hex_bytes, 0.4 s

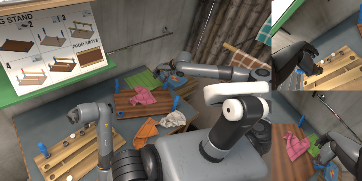R 204 739 844, 0 100 1, -74 -1 67, 46, tips 17 16 123, 26 78 124, 6 78 124, -15 78 121. L -210 737 493, 0 100 0, 71 0 -70, 46, tips 16 -15 123, 26 -78 125, 6 -78 124, -15 -78 121. Base. Camera 1730, 5 71 70, 100 -7 0

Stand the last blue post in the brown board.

80080080080080080085F8008008008008008008008008008008008004AB7697FE7F9803826836800800800800800800800800800800800800800800800
